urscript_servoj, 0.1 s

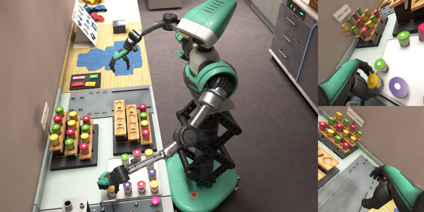R joints 90 86 -79 130 -112 70 -132, 439 -293 253, 0 0 -100, 100 -1 0, 69, tips 15 4 124, 21 89 126, 4 89 125, -13 89 122, -28 89 109. L joints 56 36 -23 37 75 -75 -73, 600 405 54, 0 -1 -100, -64 77 -1, 41, tips 15 -18 125, 23 -74 125, 6 -72 126, -10 -41 66, -22 -39 59. Torso joints 298. Base. Camera 564 1362 1297, -16 -76 -63, -97 23 -2
servoj([1.5771, 1.5090, -1.3820, 2.2666, -1.9576, 1.2138, -2.3031]) # right
rq_move(71) # right
set_thumb([0.015, 0.004, 0.124]) # right
set_index([0.021, 0.089, 0.126]) # right
set_middle([0.004, 0.089, 0.125]) # right
set_ring([-0.013, 0.089, 0.122]) # right
set_little([-0.028, 0.089, 0.109]) # right
servoj([0.9758, 0.6370, -0.3934, 0.6523, 1.3161, -1.3058, -1.2660]) # left
rq_move(147) # left
set_thumb([0.015, -0.018, 0.125]) # left
set_index([0.023, -0.074, 0.125]) # left
set_middle([0.006, -0.072, 0.126]) # left
set_ring([-0.010, -0.041, 0.066]) # left
set_little([-0.022, -0.039, 0.059]) # left
set_torso([0.298])
set_base([0.000, 0.000, 0.0000])

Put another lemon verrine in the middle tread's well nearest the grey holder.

rq_move(70) # right
set_middle([0.004, 0.088, 0.125]) # right
set_little([-0.028, 0.091, 0.109]) # right
servoj([0.9773, 0.6359, -0.3942, 0.6495, 1.3150, -1.3056, -1.2664]) # left
rq_move(193) # left
set_thumb([0.015, -0.030, 0.123]) # left
set_index([0.023, -0.070, 0.124]) # left
set_middle([0.006, -0.069, 0.124]) # left
set_ring([-0.010, -0.041, 0.063]) # left
set_little([-0.021, -0.039, 0.056]) # left
